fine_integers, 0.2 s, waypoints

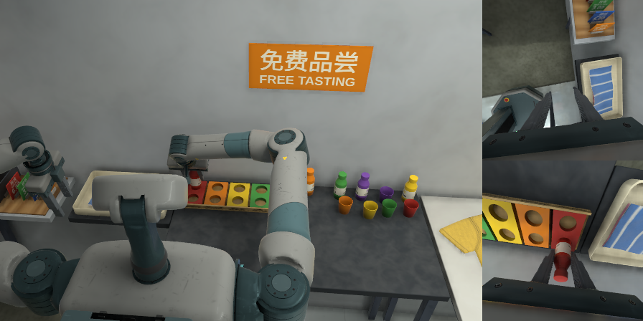R 721 65 69, 50 0 -87, 0 100 0, 39. L 438 400 189, 18 0 -98, 98 -1 18, 59. Base. Camera -409 -211 1076, 77 7 -63, 8 -100 -1
72092,6497,6884,56,26177,13,3908,43774,40002,18856,21412,21168,1888,5898,0,0,0

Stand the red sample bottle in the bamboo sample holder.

72088,6488,6294,109,26178,-49,3561,43774,40000,18860,21410,21147,2008,5898,-19,-58,-1
